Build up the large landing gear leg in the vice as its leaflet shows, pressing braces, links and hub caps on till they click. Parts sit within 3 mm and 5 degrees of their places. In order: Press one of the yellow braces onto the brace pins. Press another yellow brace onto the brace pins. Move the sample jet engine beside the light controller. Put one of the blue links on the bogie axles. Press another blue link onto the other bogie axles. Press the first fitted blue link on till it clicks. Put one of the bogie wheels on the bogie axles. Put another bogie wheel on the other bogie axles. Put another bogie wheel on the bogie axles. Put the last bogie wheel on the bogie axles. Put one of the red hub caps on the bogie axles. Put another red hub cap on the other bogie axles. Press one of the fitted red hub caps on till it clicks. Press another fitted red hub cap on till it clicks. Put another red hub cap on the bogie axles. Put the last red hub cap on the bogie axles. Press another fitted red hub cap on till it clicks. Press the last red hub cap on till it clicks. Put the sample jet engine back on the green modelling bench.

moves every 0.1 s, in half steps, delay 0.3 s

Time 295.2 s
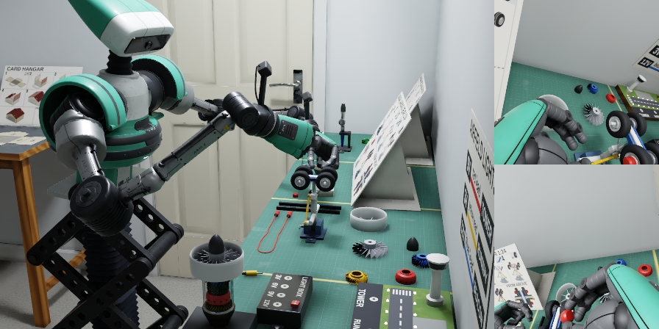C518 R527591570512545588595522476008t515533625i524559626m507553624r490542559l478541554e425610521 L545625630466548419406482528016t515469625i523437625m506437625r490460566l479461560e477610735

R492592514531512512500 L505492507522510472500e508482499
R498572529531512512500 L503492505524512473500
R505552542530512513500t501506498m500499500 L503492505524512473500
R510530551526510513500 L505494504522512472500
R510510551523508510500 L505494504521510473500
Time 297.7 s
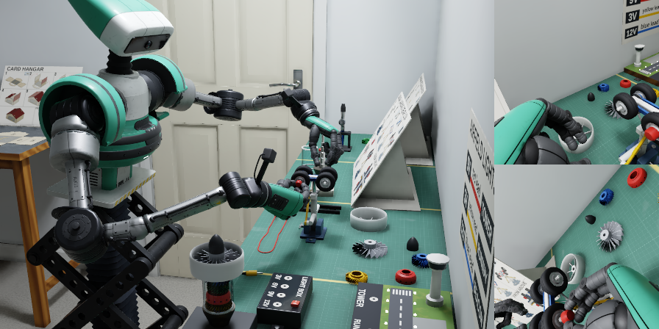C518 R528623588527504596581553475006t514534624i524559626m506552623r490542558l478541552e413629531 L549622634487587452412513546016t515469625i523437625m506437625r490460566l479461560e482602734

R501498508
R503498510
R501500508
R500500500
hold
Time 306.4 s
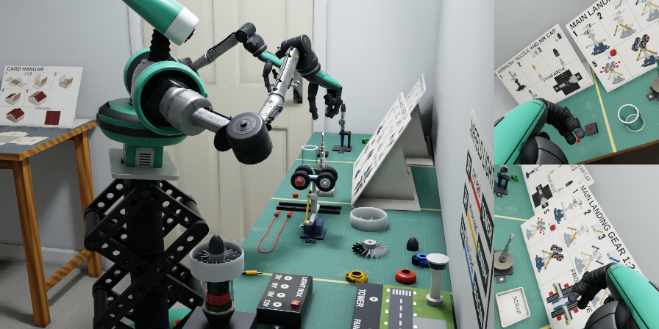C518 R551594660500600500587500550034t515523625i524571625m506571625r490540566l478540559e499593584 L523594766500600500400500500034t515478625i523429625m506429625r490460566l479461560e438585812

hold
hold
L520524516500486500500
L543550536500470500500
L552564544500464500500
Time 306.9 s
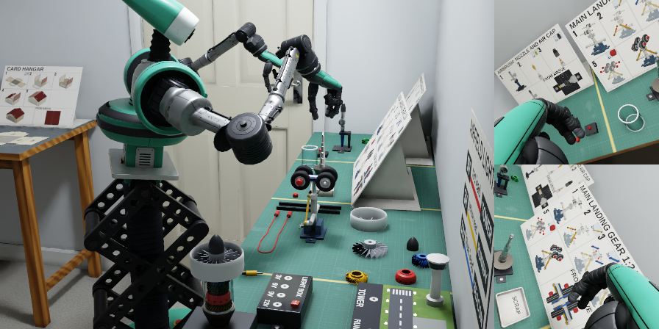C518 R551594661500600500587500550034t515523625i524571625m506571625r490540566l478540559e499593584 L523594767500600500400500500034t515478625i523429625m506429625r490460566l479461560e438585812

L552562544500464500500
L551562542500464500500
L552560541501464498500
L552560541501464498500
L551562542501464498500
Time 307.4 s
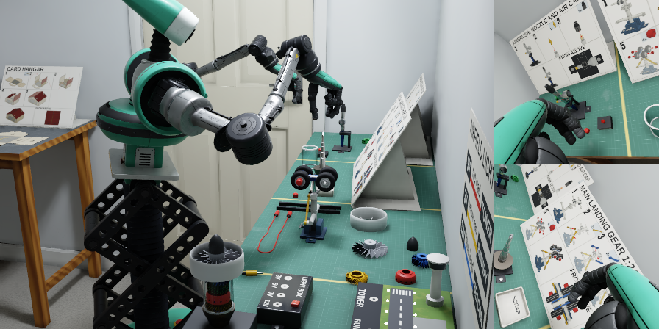C518 R551594660500600500587500550034t515523625i524571625m506571625r490540566l478540559e499593584 L535608776499600499404499474034t515478625i523429625m506429625r490460566l479461560e441589810

L551562542501464498500
L551562542500464500500
L552562541500464500500
L553562542501464498500e543514471
L552562544501464498500
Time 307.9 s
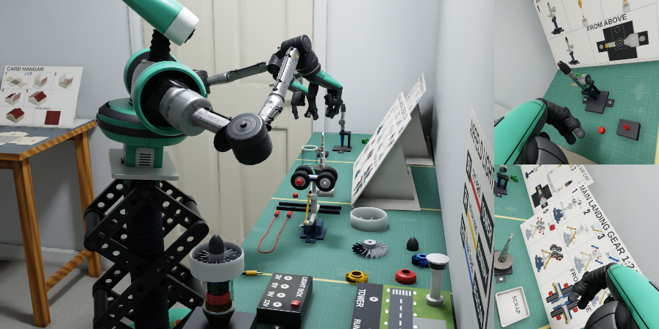C518 R551594660500600500587500550034t515523625i524571625m506571625r490540566l478540559e499593584 L548624787500600500417499444034t515478625i523429625m506429625r490460566l479461560e450595805

L548556540501468498500
L530536523501480498500
hold
hold
hold
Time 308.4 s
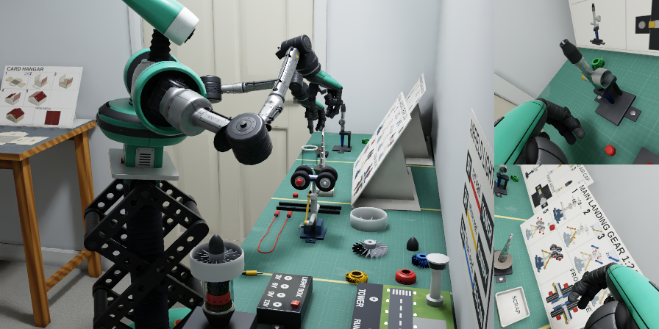C518 R551594660500600500587500550034t515523625i524571625m506571625r490540566l478540559e499593584 L561640798499600499438499422034t515478625i523429625m506429625r490460566l479461560e461599797

hold
L500502500
L499502502
hold
L499500502
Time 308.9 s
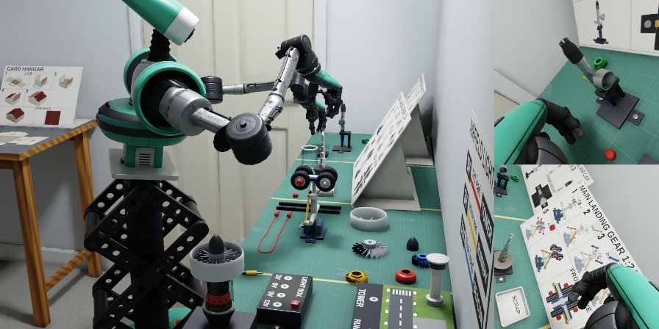C518 R551594660500600500587500550034t515523625i524571625m506571625r490540566l478540559e499593584 L562640798500600500439500421034t515478625i523429625m506429625r490460566l479461560e463600796

hold
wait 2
L511530493
L520558488
L516564487
L507550495
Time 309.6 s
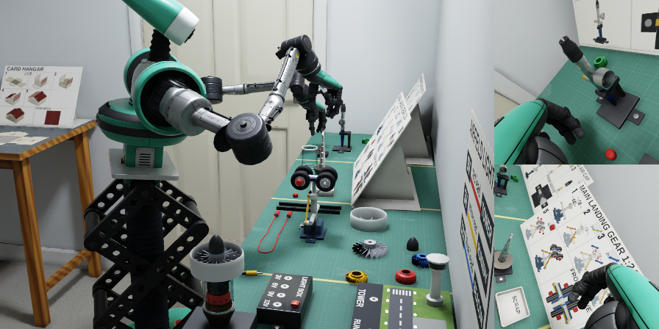C518 R551594660500600500587500550034t515523625i524571625m506571625r490540566l478540559e499593584 L562641799500600500439500421034t515478625i523429625m506429625r490460566l479461560e462600796

L500538500
L500526500
L498514499
hold
L500498500
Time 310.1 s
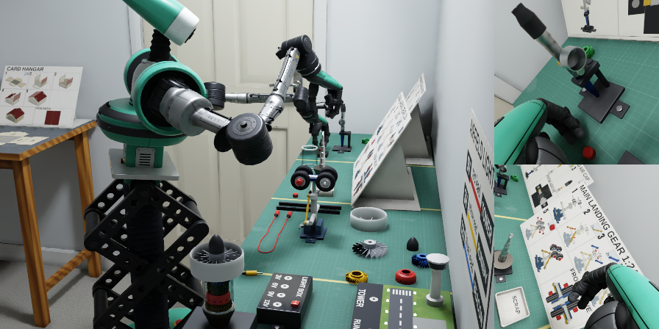C518 R551594660500600500587500550034t515523625i524571625m506571625r490540566l478540559e499593584 L565655797500600500439500421034t515478625i523429625m506429625r490460566l479461560e465605792

hold
hold
hold
L500498500
L500496500
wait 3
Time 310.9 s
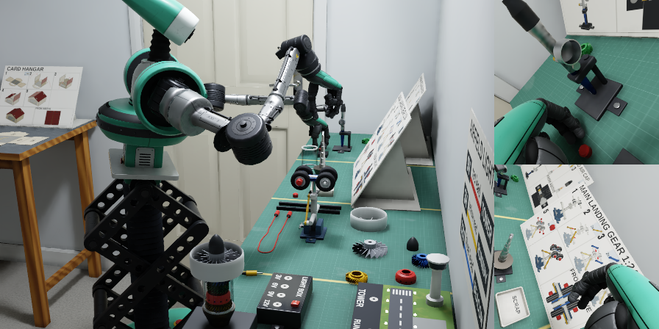C518 R551594660500600500587500550034t515523625i524571625m506571625r490540566l478540559e499593584 L565656797500600500439500421034t515478625i523429625m506429625r490460566l479461560e465606791

L500502500
L500506500
L498508499
L500508500
L500508500
L500500500
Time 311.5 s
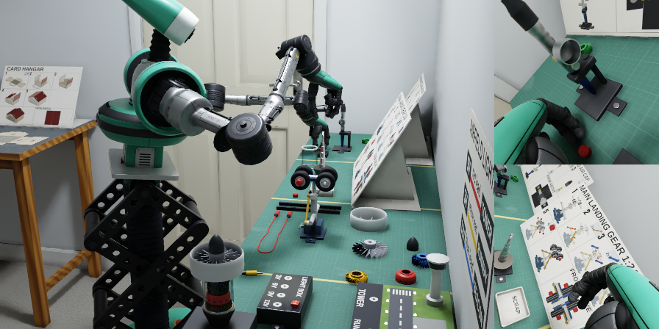C518 R551594660500600500587500550034t515523625i524571625m506571625r490540566l478540559e499593584 L565657797500600500439500421034t515478625i523429625m506429625r490460566l479461560e465606791

L499500502
hold
hold
hold
hold
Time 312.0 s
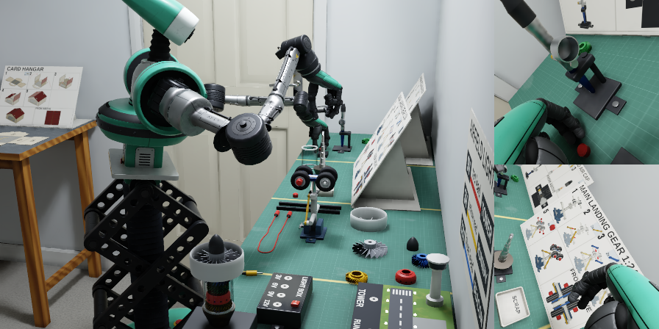C518 R551594660500600500587500550034t515523625i524571625m506571625r490540566l478540559e499593584 L565658797500600500439500421034t515478625i523429625m506428625r490460566l479461560e465606791

L499498502
Lt500495500i500502500m500503500
L500498500t500493500i500504500m500505500
Lm500505500
Lt500495500i500504500m500505500
Lt500495500i500504500m500505500
Li500504500m500505500
Lt500495500i500504500m500505500
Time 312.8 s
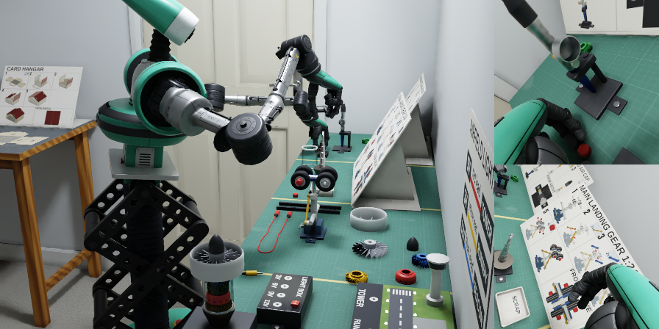C518 R551594660500600500587500550034t515523625i524571625m506571625r490540566l478540559e499593584 L565657797500600500439500421023t515472625i523433625m506434625r490460566l479461560e464606791

Lt500495500i500504500m500505500
Lt500495500i500504500m500505500
Lt500500499i500499500m500505500
Lt500500499i500499500m500505500
Lm500505500
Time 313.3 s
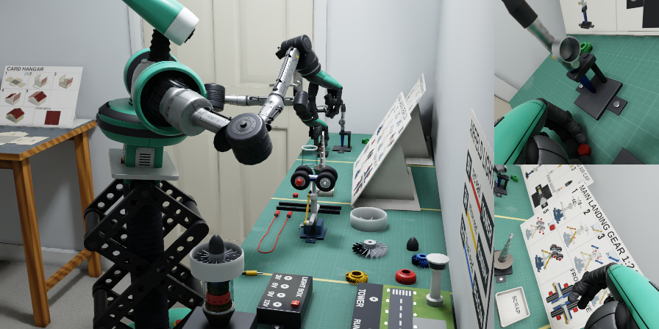C518 R551594660500600500587500550034t515523625i524571625m506571625r490540566l478540559e499593584 L565657797500600500439500421010t515465625i524438625m506442625r490460566l479461560e464606791

Lt500496499i500502499m500501499
Lt500494499i500503499m500500498r500500498l500500498
Lr500500497l500500497
Lt501496499r500500497
Lt501497499m500501500r500499497l501499498
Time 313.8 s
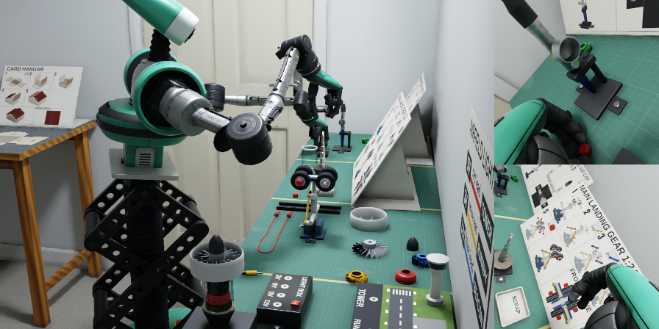C518 R551594660500600500587500550034t515523625i524571625m506571625r490540566l478540559e499593584 L565657797500600500439500421007t515465624i524438625m506447625r490460566l479461560e464606791

Li499503499l501499498
Lt501496499i499504499r500499498
R497502500500498500500 L500492500l500499498
R491520505500490500500 L500454500
R483540509500480500500 L497414498r500500499
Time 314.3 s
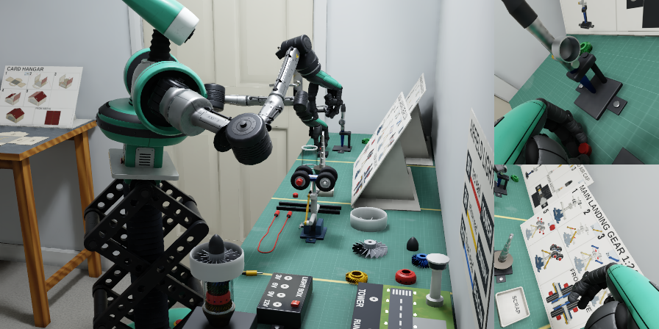C518 R551594660500600500587500550034t515523625i524571625m506571625r490540566l478540559e499593584 L565657797500600500439500421007t515464624i524438625m506446624r490459561l479460556e464606791

R477548510500474500500 L483398489500508500500
R476548511500472500500 L469402478502520501500t501495499
R477548513501474498500 L455418470502530501500t501494498i499504499m500501499r500499499l500500499
R477548513501474498500 L446430465499534502500i499505499m500502499r500499498e455476541
R477550513502474501500 L443436463499536502500l500500499e452474539
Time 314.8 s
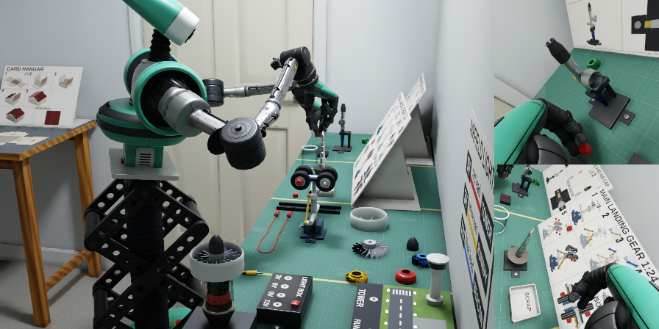C518 R548603662500600499578501563034t515523625i524571625m506571625r490540566l478540559e496594581 L562640795501600500436501423006t515464624i524438625m506446624r490459560l479459554e464602794

R479550511502474501500 L442436460499538502500m500501500
R480550510500474500500 L442436460499538502500l500499499
R480550510500474500500 L442438460499538502500
R483552509500474500500 L442436460499538502500
R483554509500474500500 L442436460499538502500
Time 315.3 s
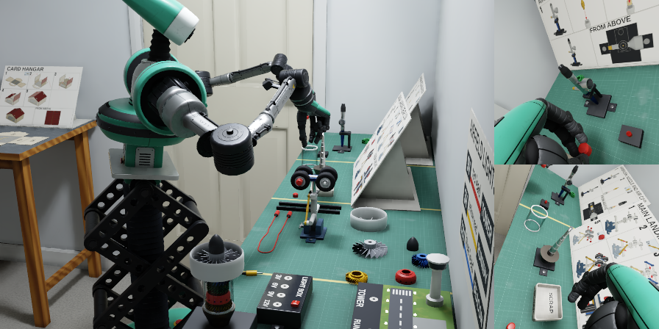C518 R542616666500600500560500580034t515523625i524571625m506571625r490540566l478540559e490597577 L548621786501600501415501448006t515463624i524438626m506447624r490458558l478459553e452596804

R487554507500474500500 L442436460499538502500
R491556505502474501500 L444436458499538502500
R496560502502474501500 L444436458499538502500
R498558499500476500500 L447440464499536502500
R498536499500484500500 L467462477499522502500
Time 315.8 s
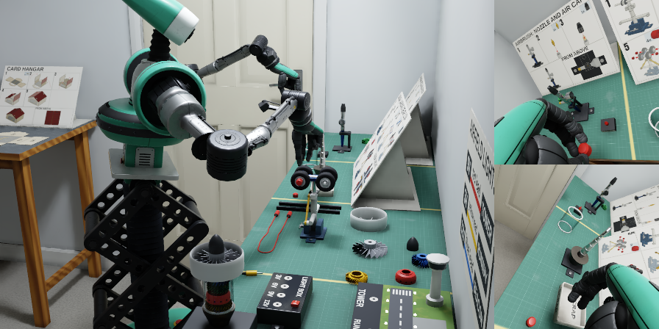C518 R538631668500600499539500592034t515523625i524571625m506571625r490540566l478540559e486600576 L533604775501600501402501480006t515463624i524438626m506447624r490458558l478458552e442590809

L489486491499508502500
hold
R500500500
R500500500
hold
